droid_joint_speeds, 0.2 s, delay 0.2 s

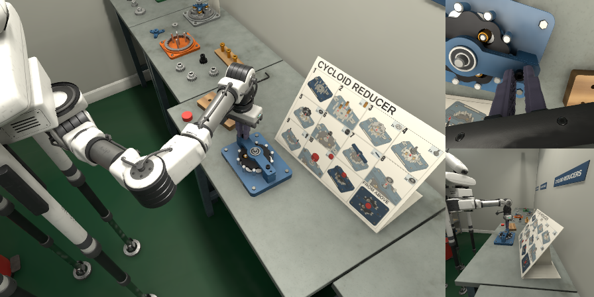R joints 71 99 -85 107 100 -93 5, 696 -137 81, 0 0 -100, -54 84 0, 12. Torso joints 595. Base. Camera 411 -754 846, 21 60 -77, 90 -42 -9

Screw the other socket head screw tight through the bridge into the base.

[0.01, 0.13, -0.08, 0.02, 0.07, 0.12, 1.97, 1.00, -0.003, 0.000, 0.000, 0.00]
